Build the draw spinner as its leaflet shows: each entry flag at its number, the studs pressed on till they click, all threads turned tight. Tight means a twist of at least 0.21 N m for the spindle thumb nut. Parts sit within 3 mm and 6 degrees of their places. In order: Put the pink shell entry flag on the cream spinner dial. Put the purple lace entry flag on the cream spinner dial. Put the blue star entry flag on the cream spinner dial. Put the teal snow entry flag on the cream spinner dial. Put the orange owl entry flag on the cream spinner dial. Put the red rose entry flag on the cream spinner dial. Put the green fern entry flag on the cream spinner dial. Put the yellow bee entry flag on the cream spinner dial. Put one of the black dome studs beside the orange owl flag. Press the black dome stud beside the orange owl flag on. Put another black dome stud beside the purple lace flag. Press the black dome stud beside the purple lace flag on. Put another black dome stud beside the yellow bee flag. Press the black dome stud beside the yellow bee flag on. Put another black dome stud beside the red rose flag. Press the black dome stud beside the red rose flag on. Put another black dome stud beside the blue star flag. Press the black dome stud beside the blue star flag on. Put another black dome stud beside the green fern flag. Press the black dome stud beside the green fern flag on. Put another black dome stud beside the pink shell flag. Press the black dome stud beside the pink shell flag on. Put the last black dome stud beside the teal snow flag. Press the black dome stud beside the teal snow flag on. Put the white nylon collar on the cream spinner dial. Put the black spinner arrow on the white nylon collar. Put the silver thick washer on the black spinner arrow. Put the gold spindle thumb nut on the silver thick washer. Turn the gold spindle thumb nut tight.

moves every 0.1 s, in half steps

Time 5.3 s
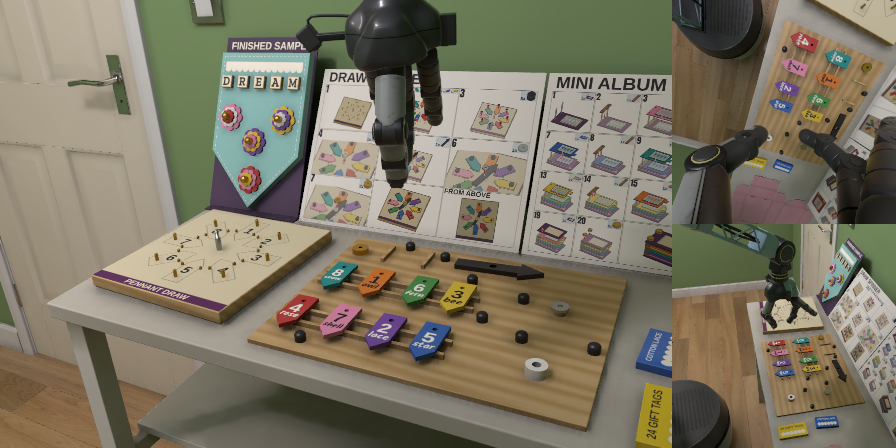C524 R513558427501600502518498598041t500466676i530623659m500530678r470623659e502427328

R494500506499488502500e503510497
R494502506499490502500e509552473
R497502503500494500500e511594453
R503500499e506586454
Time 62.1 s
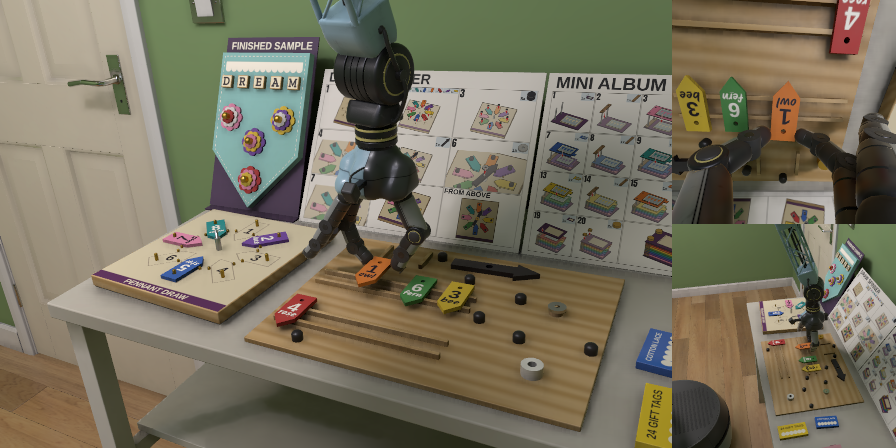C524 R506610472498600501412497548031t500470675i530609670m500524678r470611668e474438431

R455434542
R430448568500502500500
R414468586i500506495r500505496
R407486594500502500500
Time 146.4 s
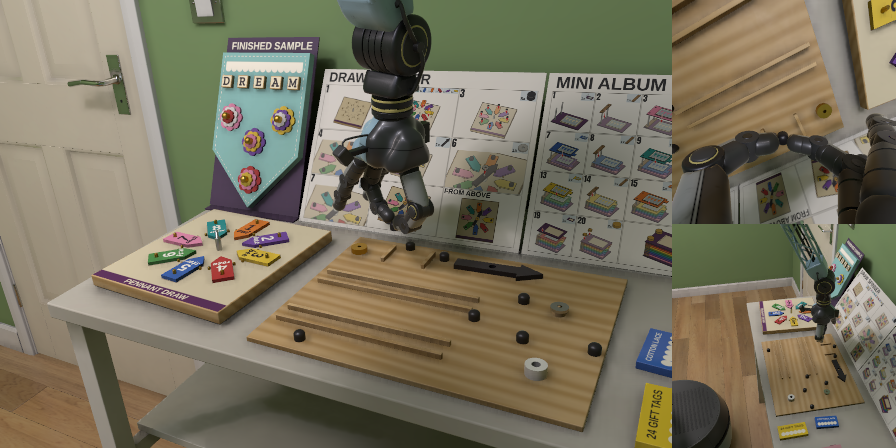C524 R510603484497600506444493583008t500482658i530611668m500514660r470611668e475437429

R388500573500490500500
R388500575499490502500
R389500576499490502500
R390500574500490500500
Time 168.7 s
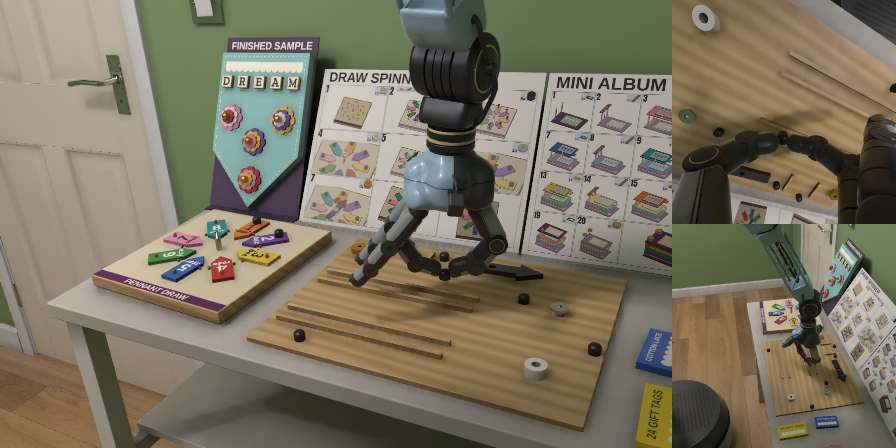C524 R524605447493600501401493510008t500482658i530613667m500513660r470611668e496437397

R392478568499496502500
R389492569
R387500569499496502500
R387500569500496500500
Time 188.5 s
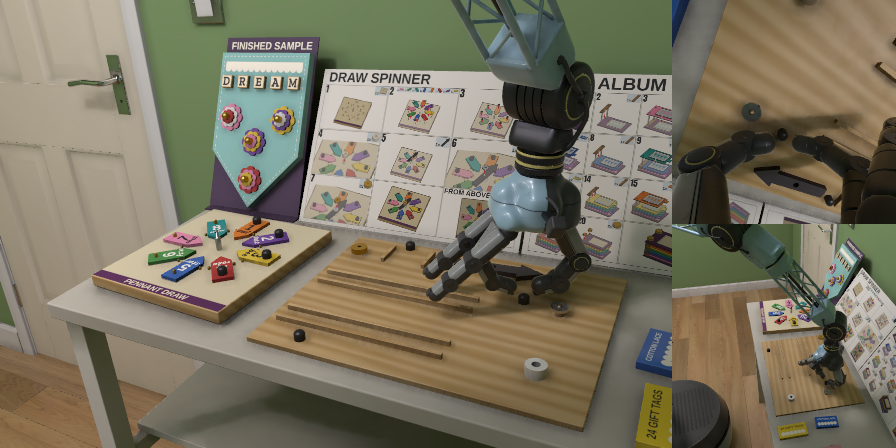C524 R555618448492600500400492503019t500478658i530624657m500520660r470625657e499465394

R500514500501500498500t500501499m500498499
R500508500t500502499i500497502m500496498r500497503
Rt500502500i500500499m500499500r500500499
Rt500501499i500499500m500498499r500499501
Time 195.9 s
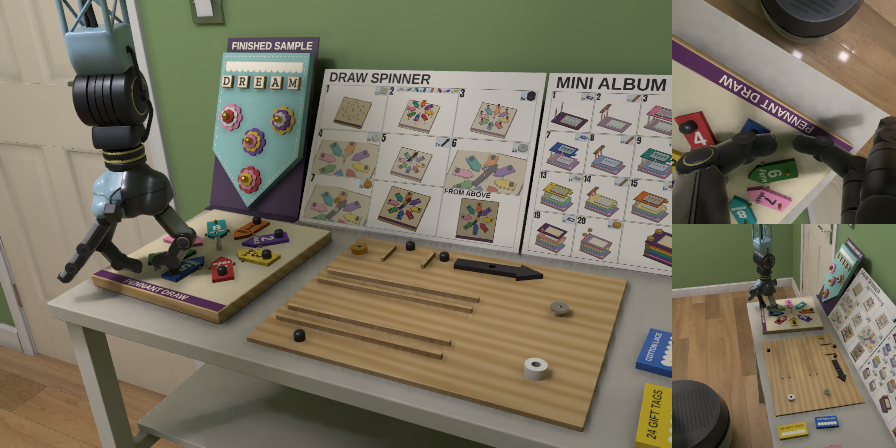C524 R415614477499600501400499504017t500480654i530622660m500520660r470623659e415430465

R496542499t500495507
Rt500494508
hold
R496540499t500493509
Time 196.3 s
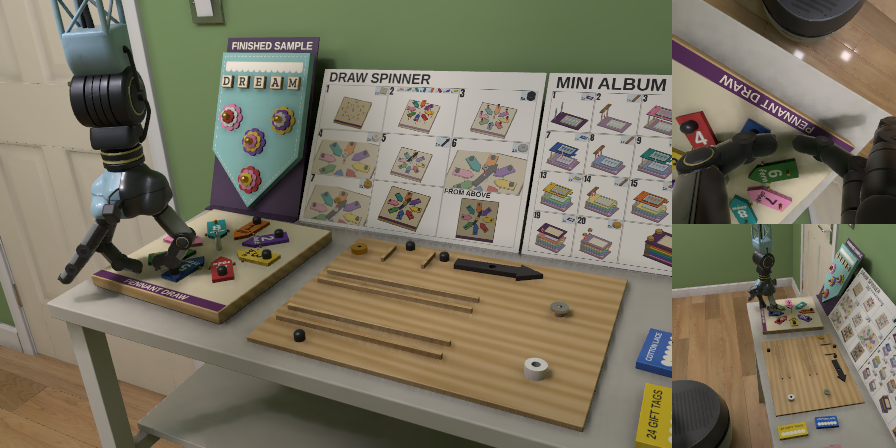C524 R415614477500600501400500504017t500480655i530622660m500520660r470623659e413430465

R496528499
R496516499t500492509
R499502497t500493508
R501488498
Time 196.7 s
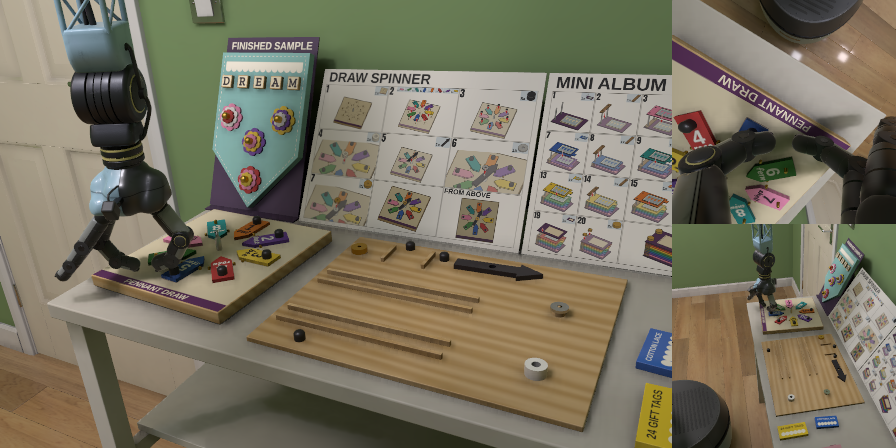C524 R414613477498600500400498503019t500478659i530622660m500520660r470623659e416428464

R508478496t500495504
R514470490500502506500t500497501
R536466474501512504500t500503496i500504497
R560468456501520503500t500504495
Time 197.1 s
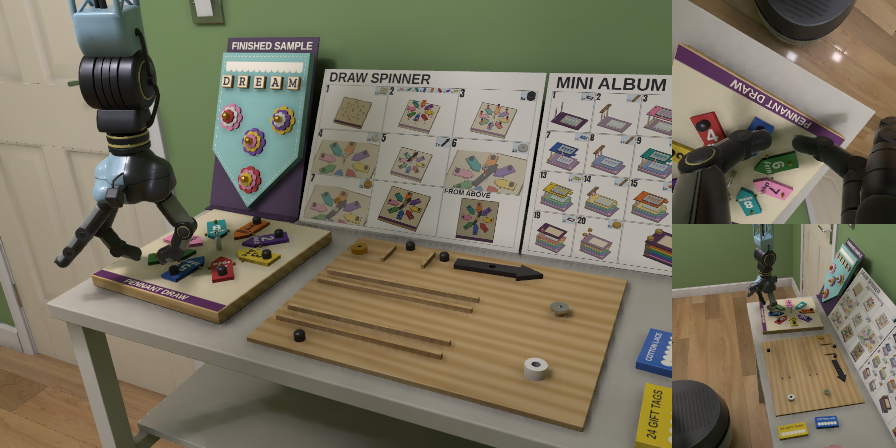C524 R418607474494600501400494507023t500473663i530623659m500520660r470623659e425423459

R587476440499526502500t500504495i500502498
R599488427499532502500
R606496425499534502500
R607500423500534500500
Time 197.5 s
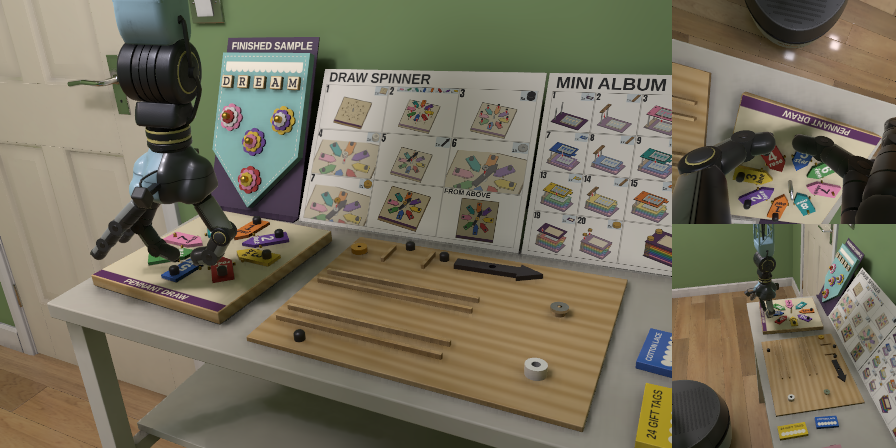C524 R438603460493600502404493529019t500477658i530625657m500520660r470623659e446419448

R607500423500534500500
R605502422500534500500
R607506423500534500500
R602512424500532500500
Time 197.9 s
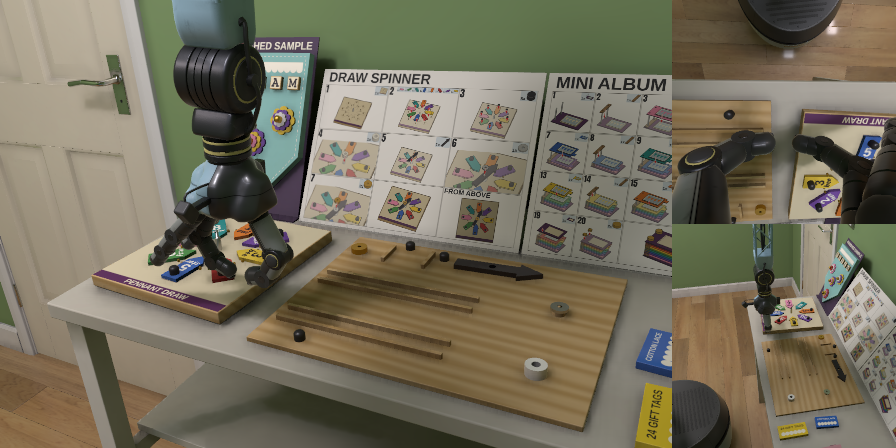C524 R461604444494600504415493552019t500478658i530625657m500520660r470623659e467419431

R588526436500528500500
R568540451500522500500
R540544473500514500500
R516534488
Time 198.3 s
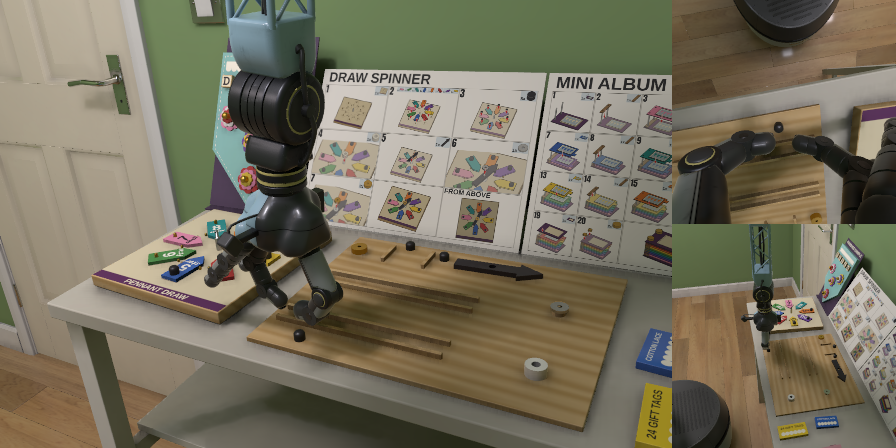C524 R476611433494600505425492566019t500478658i530625657m500520660r470623659e480426419

R503518497
R500506500499500497500
hold
hold
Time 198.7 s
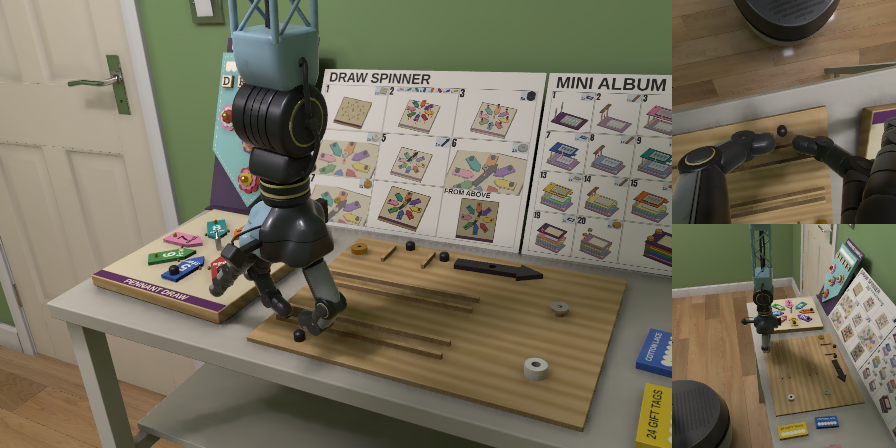C524 R477614433495600504425493566019t500478658i530625657m500520660r470623659e480429420

hold
R501510503
R501520504
R501524503
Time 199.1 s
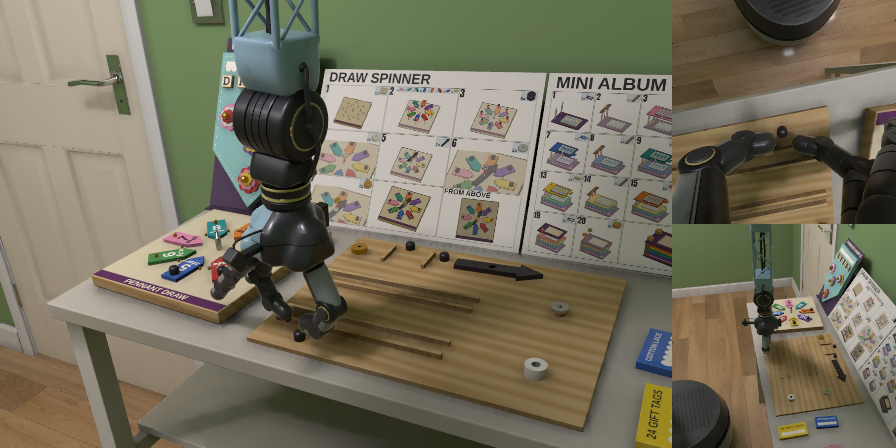C524 R477616433495600504425493566019t500478658i530625657m500520660r470623659e480431421

R500520500t500501500m500498500
R500514500t500499500m500499500
R500510500t500501499i500496504m500497498r500499500
R500506500t500501500i500499500m500499500r500502498
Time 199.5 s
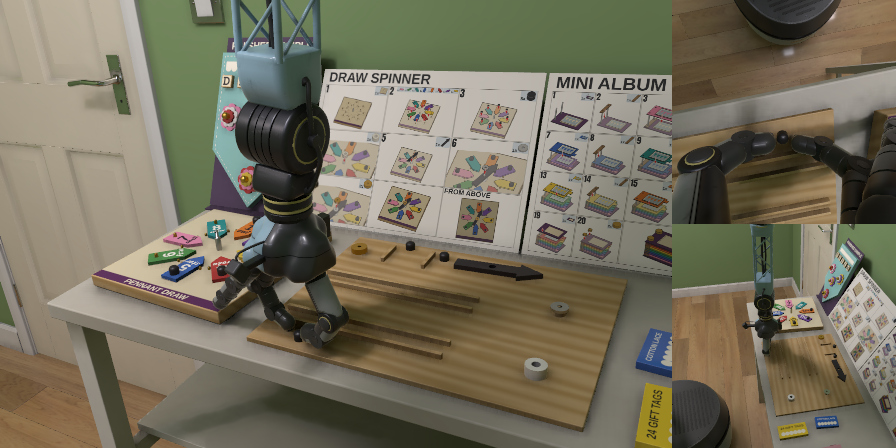C524 R477619434495600504425493566018t500478658i530624657m500519660r470622659e481434422

Rt500505500i500500499m500495500
R500500500i500502498m500496501
Rt500505500m500495500
Rt500504500m500495500
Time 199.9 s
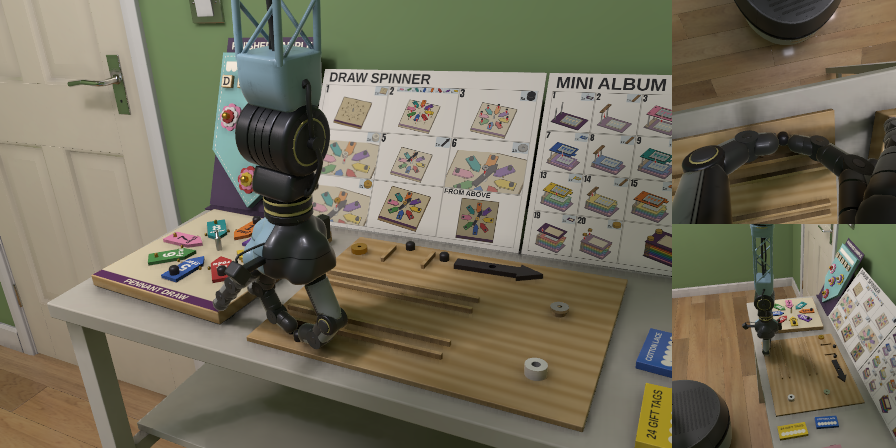C524 R477620434495600504425493566009t500482658i530625656m500514660r470622659e481435422

Rt500499500m500499500
R500498500t500500499i500495504m500497498r500500499
R497488501i500493506r500498502
R494470504t500502499i500493506m500496498r500497502
R482446515i500494505m500497499r500498501
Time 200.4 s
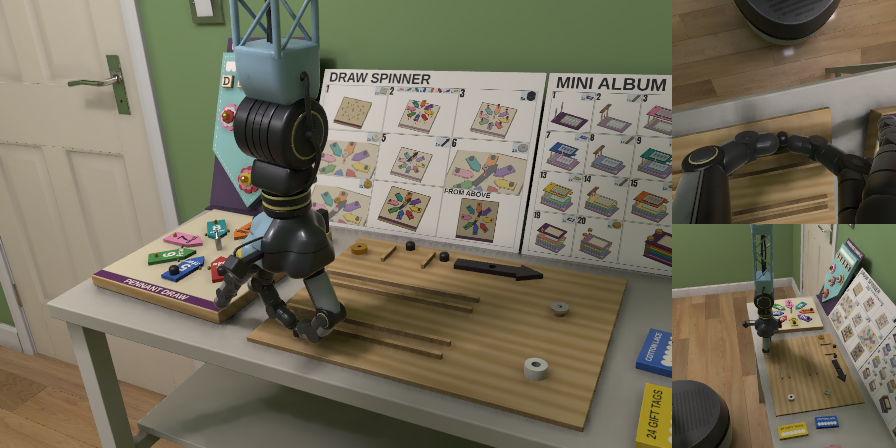C524 R477616434495600504425493566008t500482658i530619662m500513660r470618663e480431422

R465432531i500493505
R442442557i500494504r500502498
R419460577i500495503r500504497
R406480590
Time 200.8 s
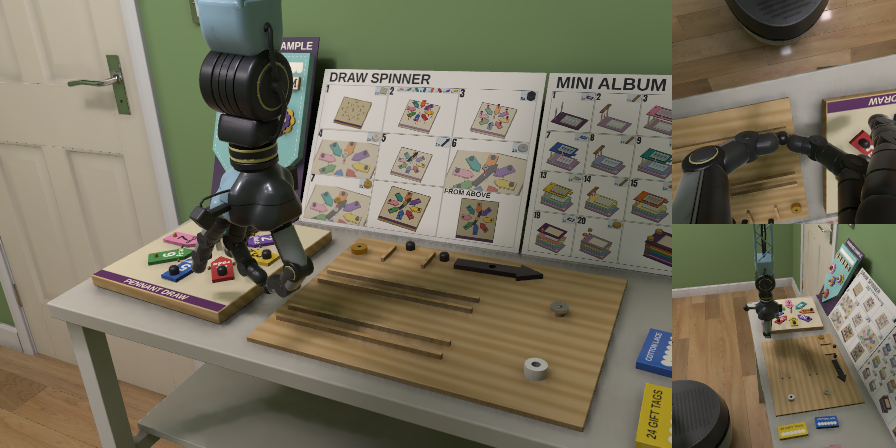C524 R465604445495600505425493566008t500482658i530612667m500513660r470612667e468420430

R405492591
R405498591
R406500590
R404500589
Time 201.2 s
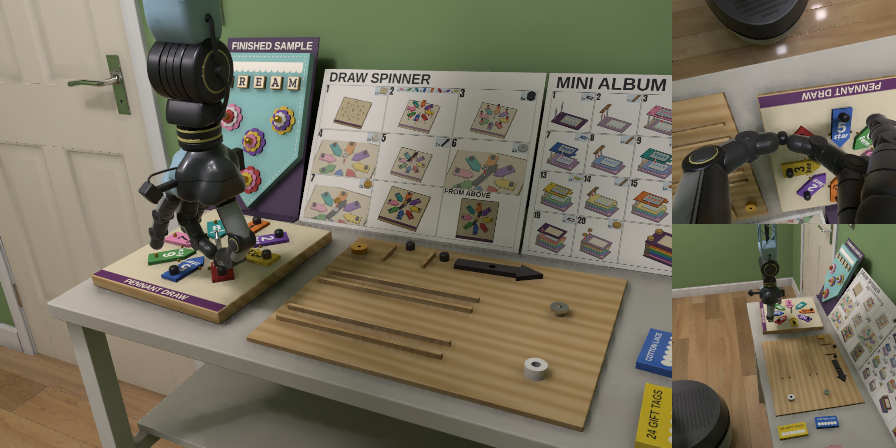C524 R444603464495600504425494566008t500482658i530611667m500513660r470615666e448419447

R404500591502500501500
R404502591
R407506588
R416514578
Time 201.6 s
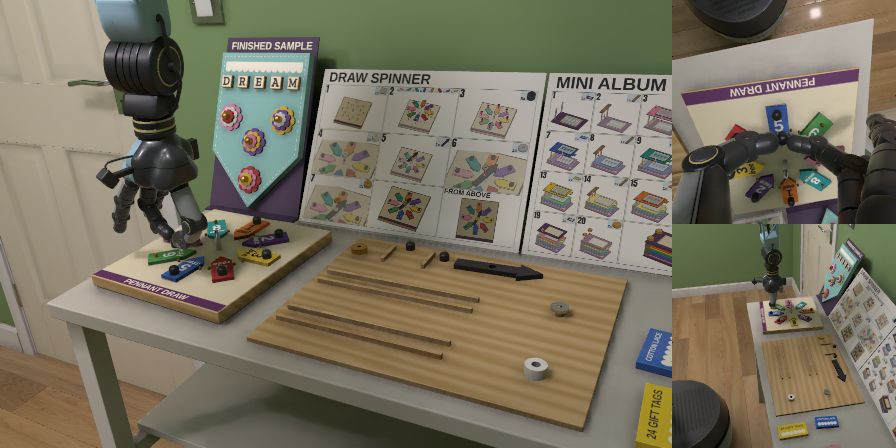C524 R426604481495600504425493566008t500482658i530611667m500513660r470615666e427421458

R432524562
R458528539
R481526519
R496516507
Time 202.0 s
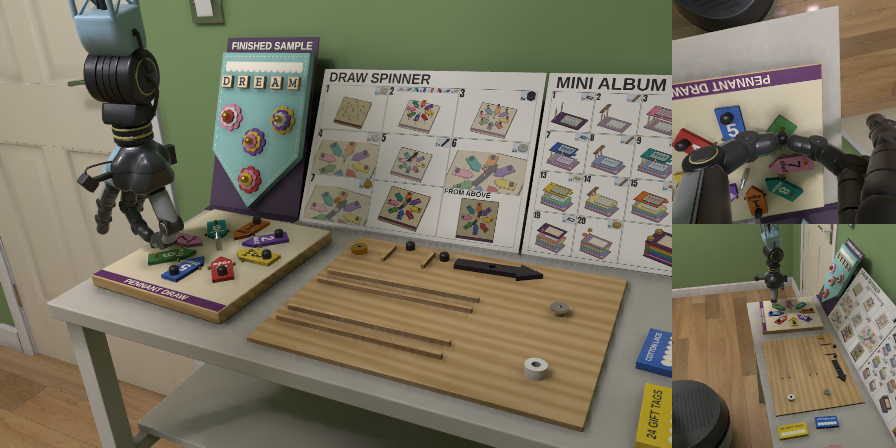C524 R413610493495600504426494566008t500482658i530611667m500513660r470615665e416427464

R500506500
hold
hold
hold
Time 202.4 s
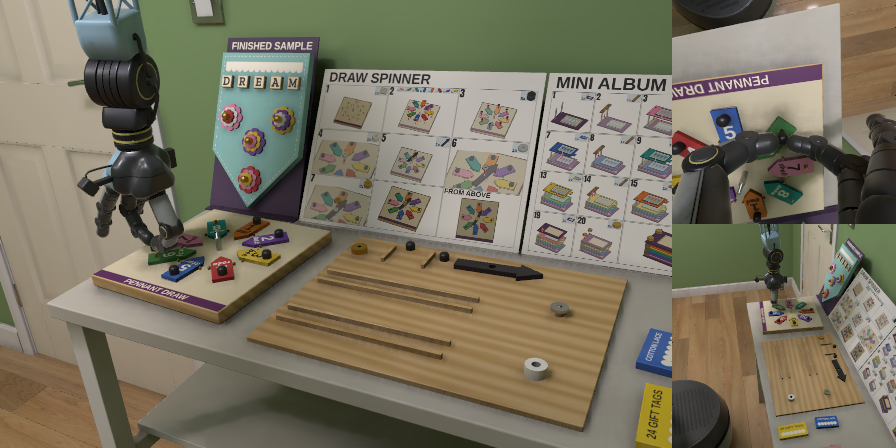C524 R413610493495600505425493566008t500482658i530611667m500513660r470615665e417428464

hold
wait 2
R501504498
R501506498
R500510500
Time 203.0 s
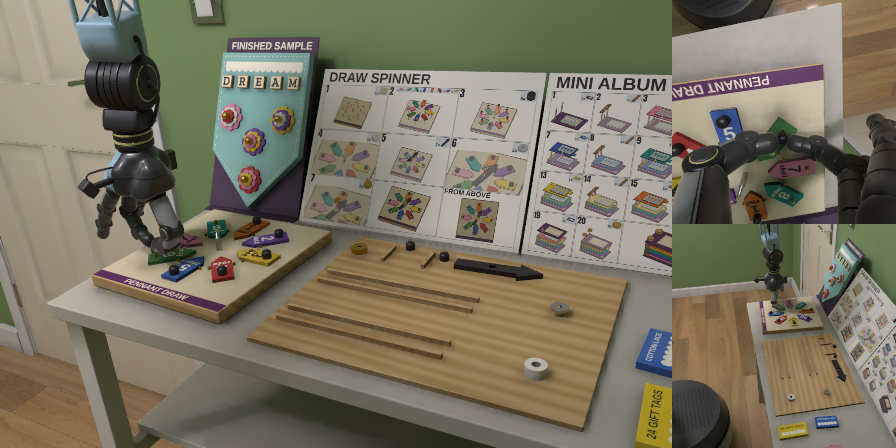C524 R413611493495600505425493566008t500482658i530611667m500513660r470615665e417429464

R500510500
R500510500
R500506500
R500506500
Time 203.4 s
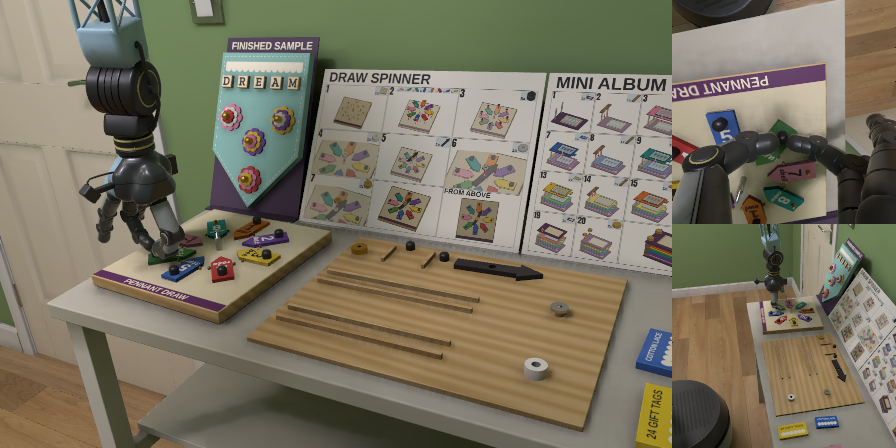C524 R413613493495600505425493566008t500482658i530611667m500513660r470615665e417431464

hold
hold
hold
Rm500498499r500501499
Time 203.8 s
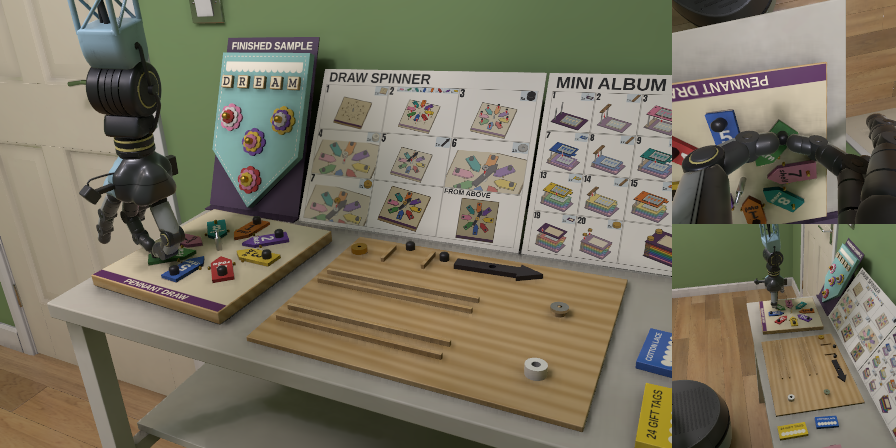C524 R413614493495600505425493566008t500482658i530611667m500513660r470615665e417431464

R502496501t500499500m500499500r500501500
R503488499m500501500
R497480501r500501499
R482484515t500498500i500501499m500503500e478488503
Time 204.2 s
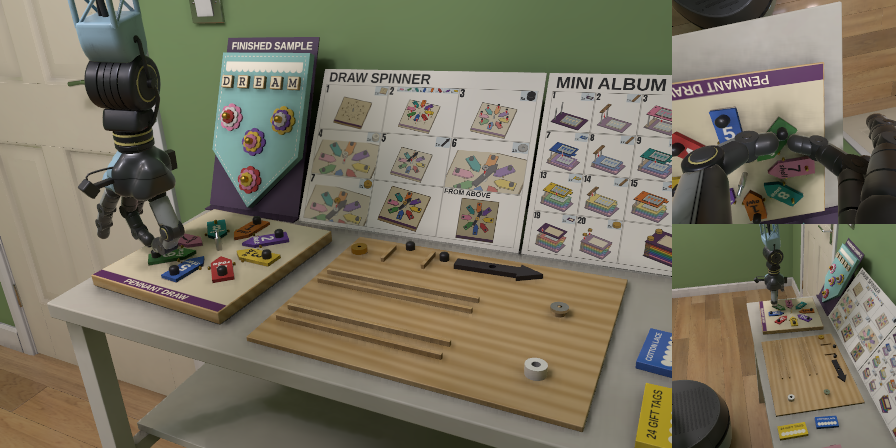C524 R413611493495600505425493566010t500481658i530610667m500514660r470615665e417429464

R467494529t500495500i500507495m500506500r500505496e461498511
R464502535t500496500i500510493r500507494e458508514
R468506528t500498500i500511493r500508494e465510512
R482512515i500507495r500506495e480514508
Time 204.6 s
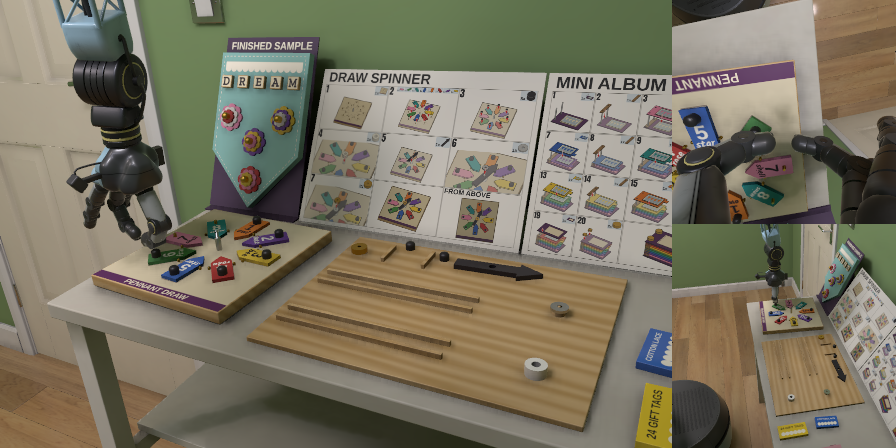C524 R406611499495600505425493566019t500478658i530621660m500520660r470622659e409429466

R494518504i500504496e496518505
R499522502i500502498e505522504
R499528502e505524504
R499536502501498503500e509534505
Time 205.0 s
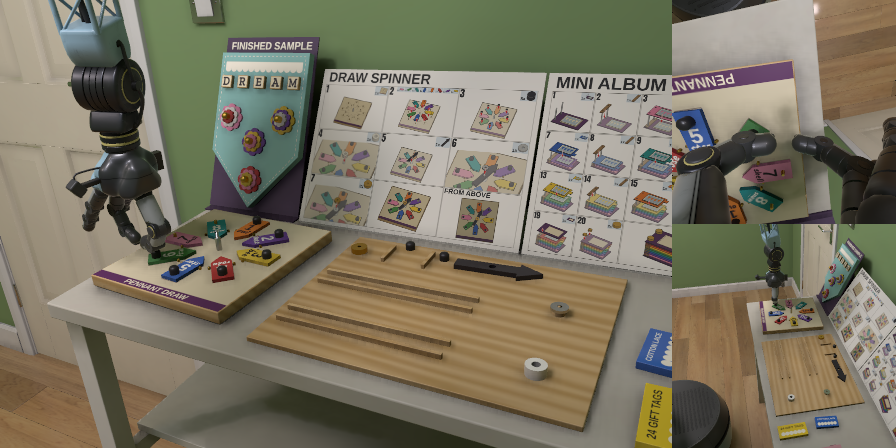C524 R406613499497600504426495567018t500479656i530624657m500520660r470624657e406432467

R499540502e518536504
R499544502t500499504e534538500
R499546502t500498505
R499546502t500498506
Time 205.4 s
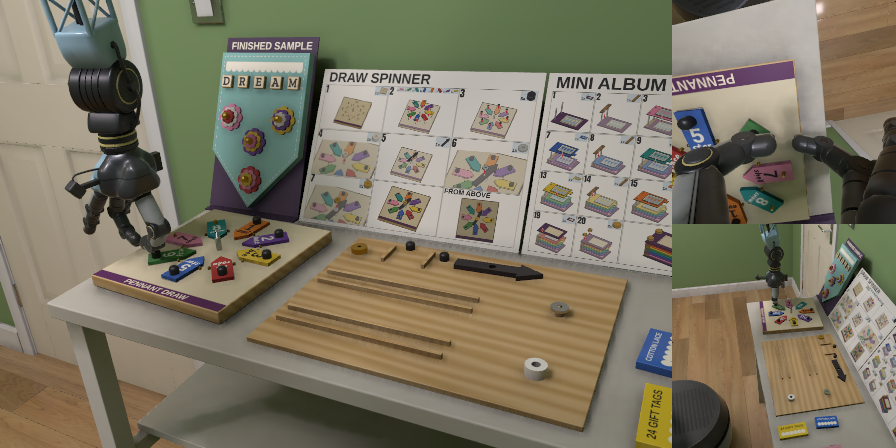C524 R406614499499600502426498567018t500479654i530624657m500520660r470624657e401433469

Rt500498507
hold
Rt500497508
R499542502t500497508
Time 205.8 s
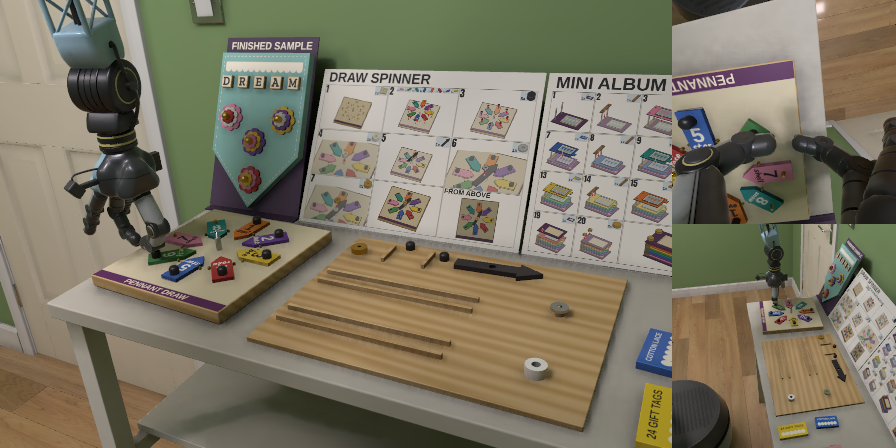C524 R406614499500600501426499567018t500479655i530624657m500520660r470624657e399433469

R499532502t500497509
R500518500t500497508
R500502500t500497507
R503490499
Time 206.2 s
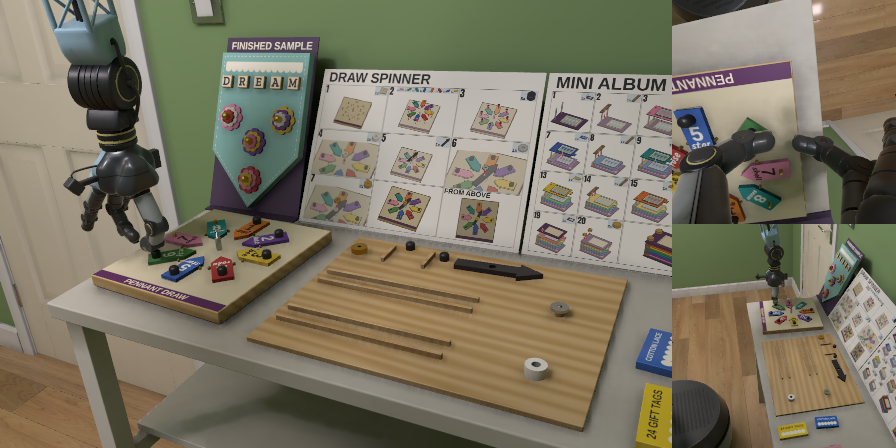C524 R405612500498600503425496566020t500476662i530624657m500520660r470624657e402431468

R508478496
R516470497504494506500t500499500
R542466495503484503500t500502496
R571468489499474502500t500502495
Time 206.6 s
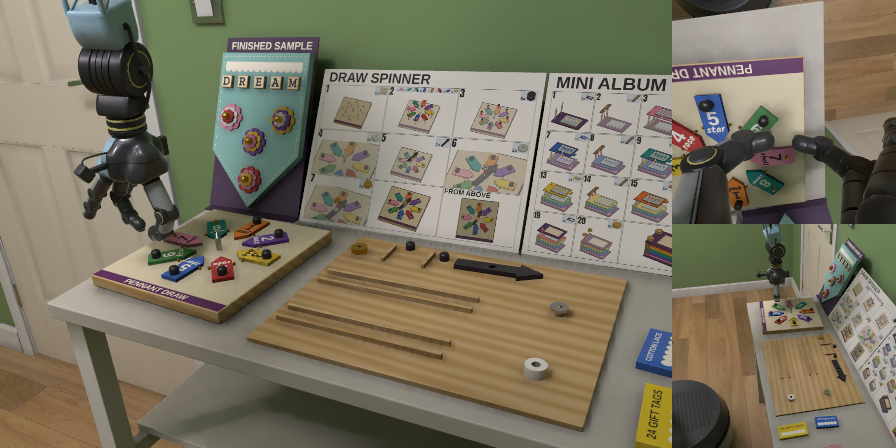C524 R411606499495600504420493560020t500476661i530624657m500520660r470624657e411426465

R601476486499464502500t500502496
R619486484500456500500
R626496482500454500500
R626500482500454500500t500500499
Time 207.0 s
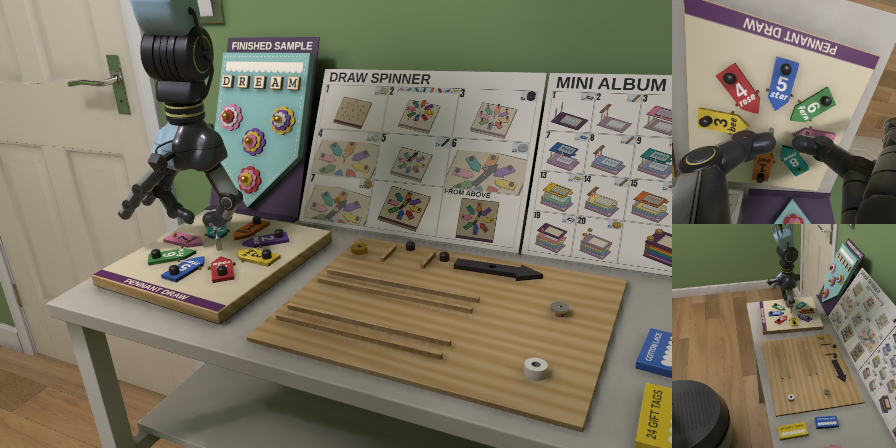C524 R436603496494600502405493531019t500478658i530624657m500520660r470624657e433424457

R626502482500454500500
R626500482500454500500
R625500484500454500500e592522443
R625500484500454500500e585528443
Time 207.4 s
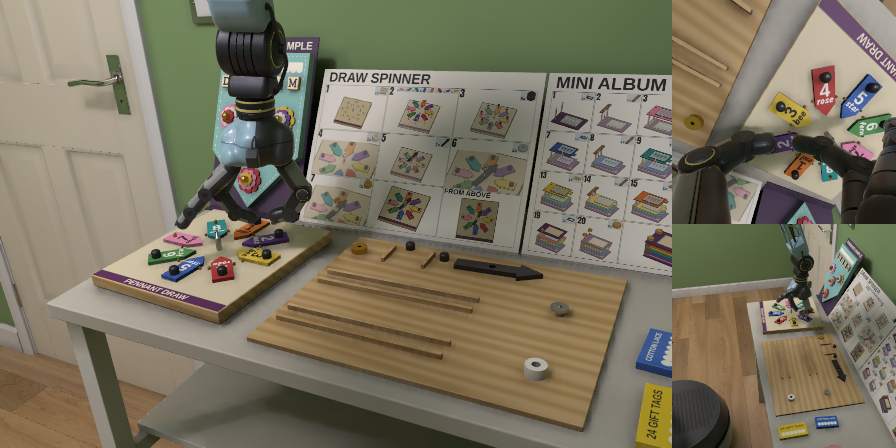C524 R463603492493600500400493496019t500478658i530624657m500520660r470624657e455429445

R624502481500454500500
R626500482500454500500
R626500482501454498500
R623500483501454498500
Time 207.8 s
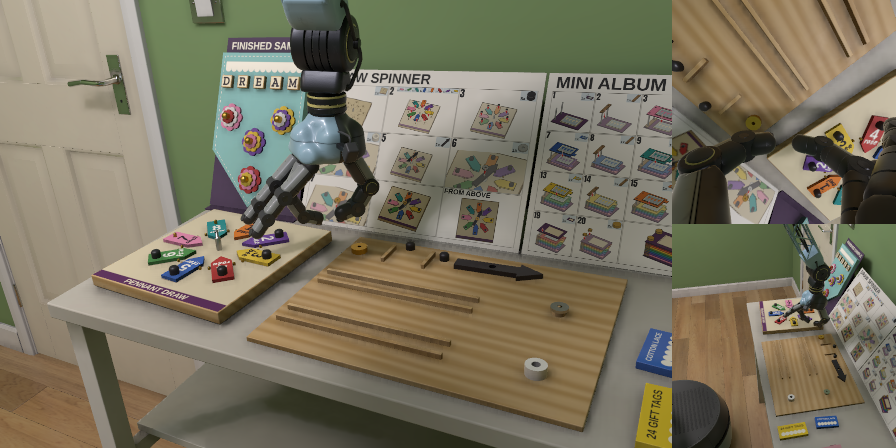C524 R491603489493600497408493461019t500478658i530624657m500520660r470624657e473436431

R623502483501454498500
R625502484501454498500
R623506483500454500500
R619512484500456500500
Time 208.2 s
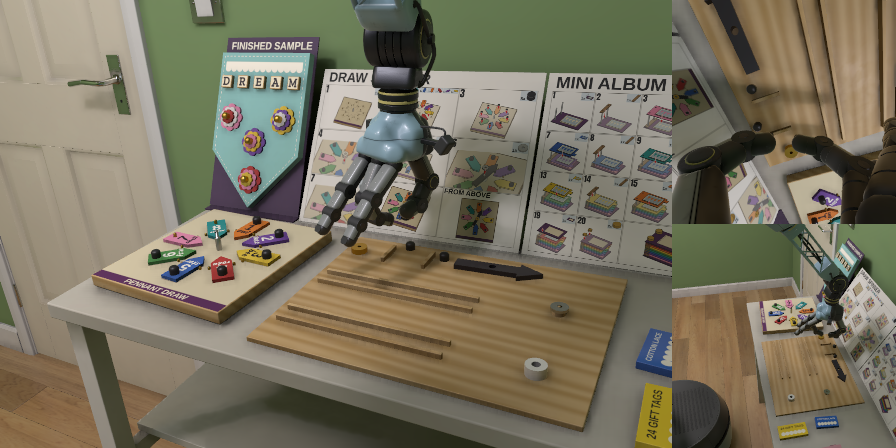C524 R518604485494600495427492432019t500478658i530624657m500520660r470624657e485448419

R602528484501464498500
R577542489501472496500
R542544495501482498500
R517534499
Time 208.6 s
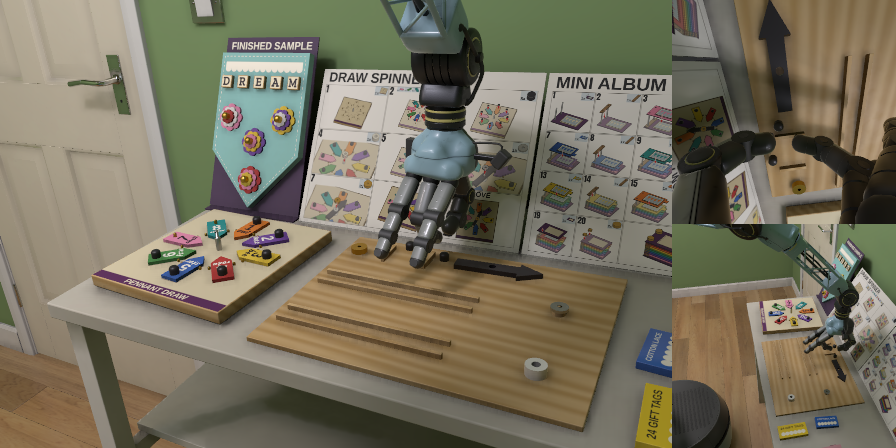C524 R532612483495600494441492420019t500478658i530624657m500520660r470624657e488464415

R504520501
hold
R497500501501500498500
hold
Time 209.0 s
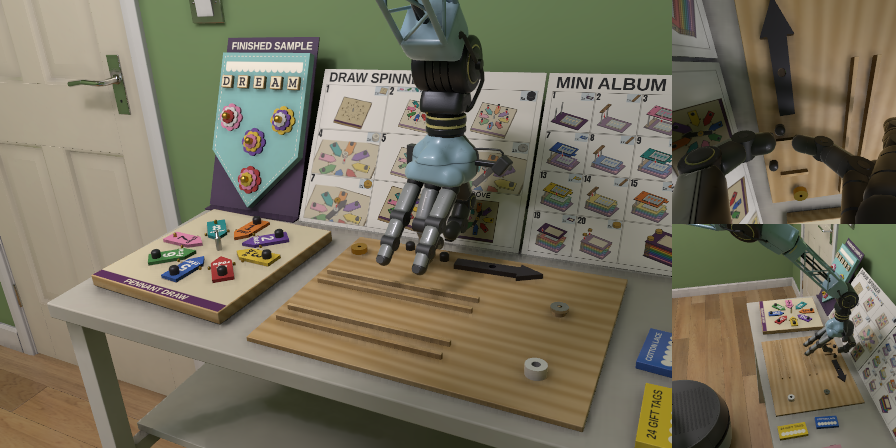C524 R532614483496600494441493420019t500478658i530624657m500520660r470624657e488467415

hold
hold
hold
R502510501e504520493
R503520503e504534489
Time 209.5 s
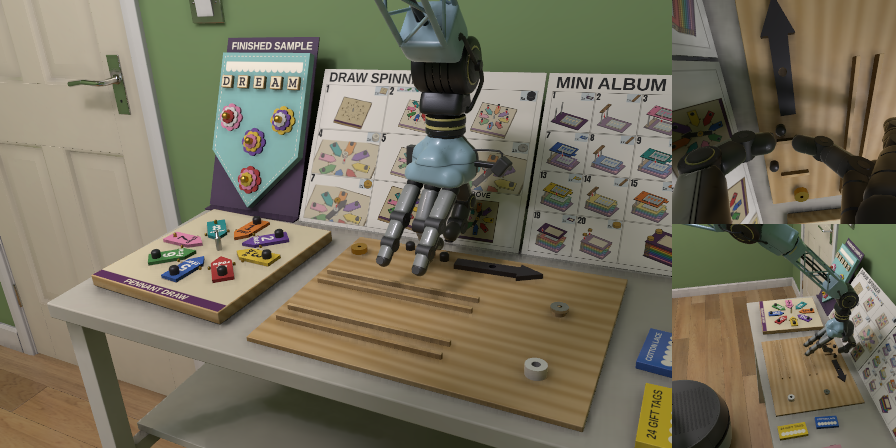C524 R532615483496600494441493420019t500478658i530624657m500520660r470624657e488468415

R502526501e500532494
R499522502t500502500m500498500
R499516502t500501500m500498499
R500508500t500502499i500495504m500497498r500497503
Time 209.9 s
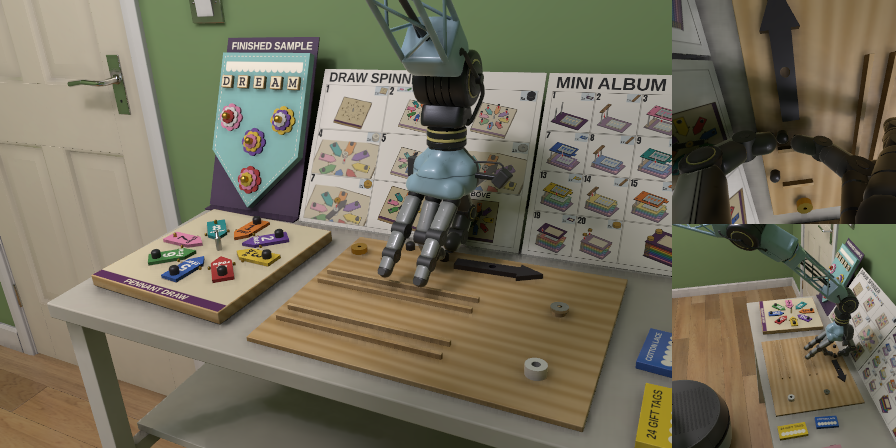C524 R533619484496600494441493420016t500479658i530624657m500518660r470624657e488474414

R500504500t500502500i500501500m500497500r500500499
R500502500t500504500m500496500r500501499
Rm500496501
Rt500504500m500495500
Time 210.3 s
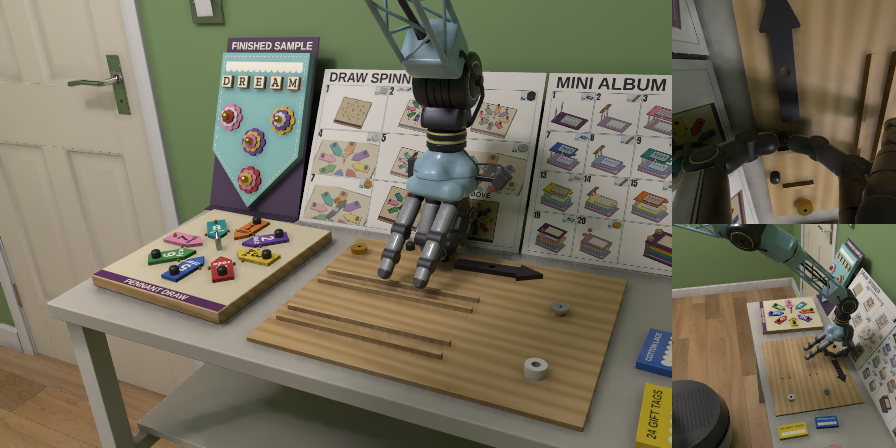C524 R532620484496600494441493420009t500482658i530625657m500514660r470625657e487474414

Rt500504500m500495500
Rt500500499i500499501m500499499r500499501
Rt500500499i500495504m500497498r500495504
R498486499t500502499i500493506m500496498r500493506
R493466502i500493506r500493506
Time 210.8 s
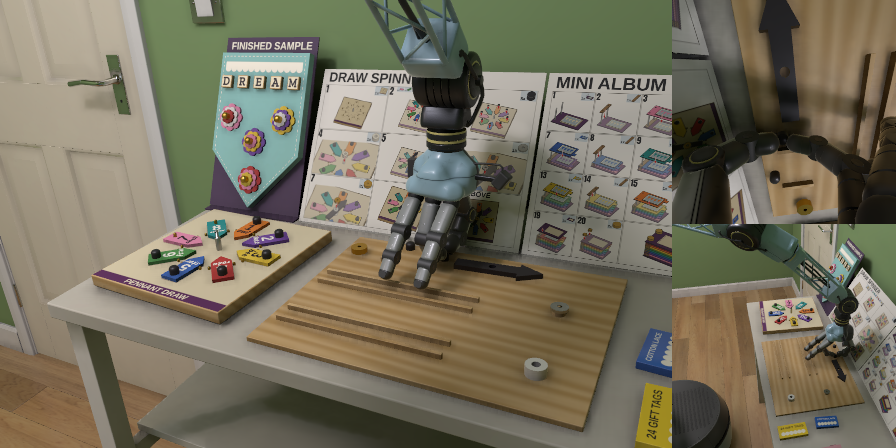C524 R532619484496600494441493420008t500482658i530621660m500513660r470621660e488473414

R475442507i500492506r500492506
R450430513
R415440521
R388460529i500497502r500497502
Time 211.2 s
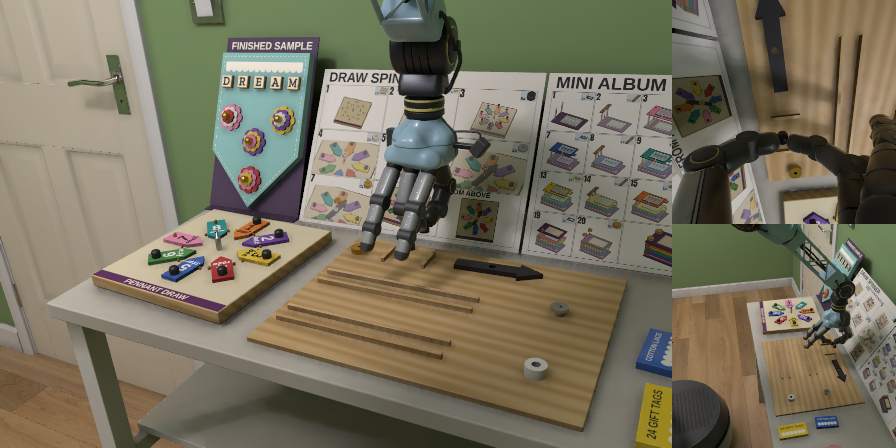C524 R522606486496600495441493420008t500482658i530613666m500513661r470613666e488456416

R374482533
R371494534
R369500534
R369498534
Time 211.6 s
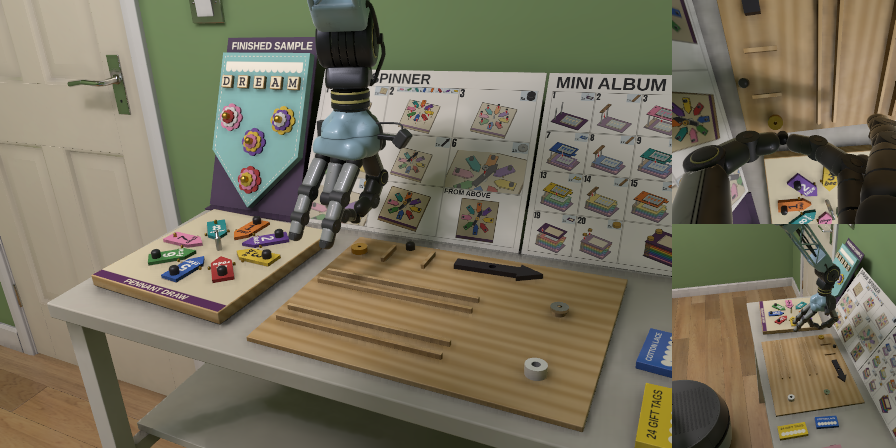C524 R494604493496600494441493420008t500482658i530611667m500513661r470611667e479444426

R369498534
R369500534
R369500534
R369500534
